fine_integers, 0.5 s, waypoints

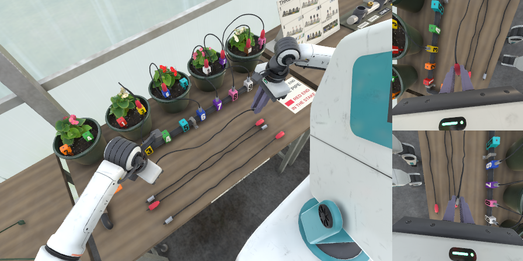R 441 -287 157, 16 14 -98, 95 -27 12, 13. L 494 162 166, 24 -10 -97, -94 -28 -20, 17. Base. Camera 133 165 813, 49 -28 -83, -63 -77 -12
44117,-28676,15687,-24753,-18863,-3293,1328,49447,16183,16575,-24312,18424,-3829,1705,0,0,0

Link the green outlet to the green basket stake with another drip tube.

54362,-13804,19768,-23424,-15019,-8675,3,62109,21389,24023,-26873,14621,-10505,21,-3,-2,-1
